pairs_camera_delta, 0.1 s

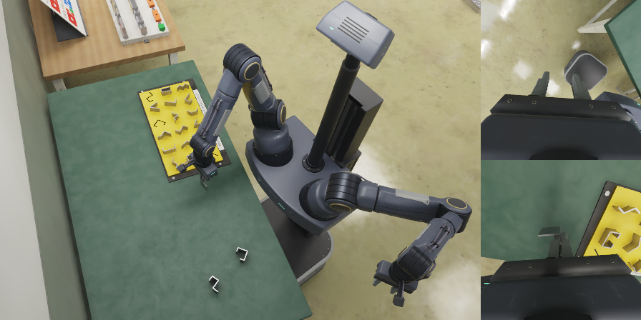R -140 69 1579, -6 55 84, -64 -66 39, 2. L 447 391 1281, -6 54 84, -91 -38 18, 45. Base. Camera 1457, 6 -54 -84

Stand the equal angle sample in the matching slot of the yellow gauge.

R: position x=+4 y=-20 z=+13 rotation rx=-0.4 ry=+5.2 rz=+7.9 grip=-2 | L: position x=+0 y=+0 z=+0 | base forward=+0 left=+0 turn_left=+0.0
